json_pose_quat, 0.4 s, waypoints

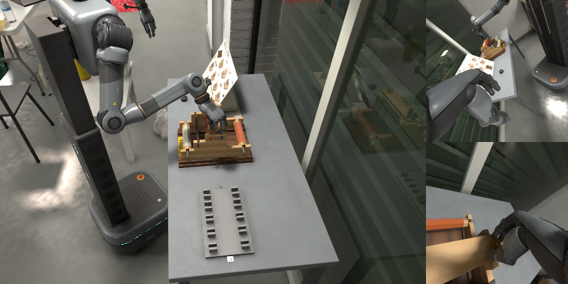R 318 -467 210, 0 0 -100, 21 -98 0, 25, tips 14 26 123, 25 68 124, 6 66 124, -14 43 56. L 517 417 246, 8 -9 -99, 16 98 -8, 52, tips 17 -12 124, 27 -81 125, 6 -81 125, -13 -40 66. Base. Camera -321 -1236 1105, 45 56 -70, 78 -63 0
{"right": {"position": [0.318, -0.467, 0.210], "rotation": [0.000, 0.995, 0.104, 0.000], "gripper": 0.025, "thumb": [0.014, 0.026, 0.123], "index": [0.025, 0.068, 0.124], "middle": [0.006, 0.066, 0.124], "ring": [-0.014, 0.043, 0.056]}, "left": {"position": [0.517, 0.417, 0.246], "rotation": [0.042, 0.078, 0.995, -0.041], "gripper": 0.052, "thumb": [0.017, -0.012, 0.124], "index": [0.027, -0.081, 0.125], "middle": [0.006, -0.081, 0.125], "ring": [-0.013, -0.040, 0.066]}, "base": [0.000, 0.000, 0.000]}

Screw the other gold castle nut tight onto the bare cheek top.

{"right": {"position": [0.316, -0.468, 0.211], "rotation": [0.005, 0.914, 0.407, 0.001], "gripper": 0.030, "thumb": [0.016, 0.024, 0.123], "index": [0.025, 0.071, 0.124], "middle": [0.006, 0.070, 0.124], "ring": [-0.014, 0.042, 0.061]}, "left": {"position": [0.517, 0.416, 0.247], "thumb": [0.017, -0.013, 0.124]}}
